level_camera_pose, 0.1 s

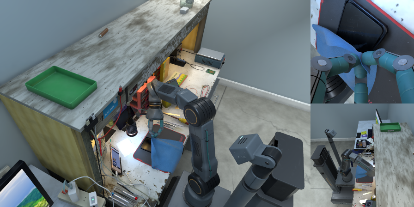R 34 892 702, 1 82 -57, 45 50 74, 0, tips 0 -8 144, 8 3 142, -4 0 142. Camera 1689, 3 68 73, 100 -4 0
R508723426501582443545550574000t500500500i500500500m500500500

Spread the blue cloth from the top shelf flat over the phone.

R506724429504585447549544575031t500526480i472485474m530485471
